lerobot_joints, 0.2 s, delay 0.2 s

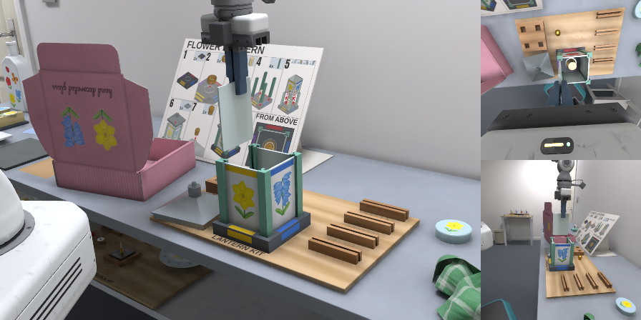R joints 34 22 110 0 48 -2, 466 -270 267, 0 0 -100, -52 -85 0, 3. Torso joints 518. Base. Camera -460 -426 488, 92 16 -35, 15 -99 -6
{"j1.pos": 33.6, "j2.pos": 22.2, "j3.pos": 109.8, "j4.pos": 0.0, "j5.pos": 47.9, "j6.pos": -2.2, "grip.pos": 2, "t1.pos": 518.1, "forward.pos": 0.0, "left.pos": 0.0, "turn_left.pos": 0.0}

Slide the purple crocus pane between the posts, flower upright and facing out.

{"j1.pos": 33.5, "j2.pos": 22.8, "j3.pos": 110.1, "j4.pos": -0.2, "j5.pos": 46.9, "j6.pos": -2.0, "grip.pos": 0, "t1.pos": 518.2, "forward.pos": 0.0, "left.pos": 0.0, "turn_left.pos": 0.0}
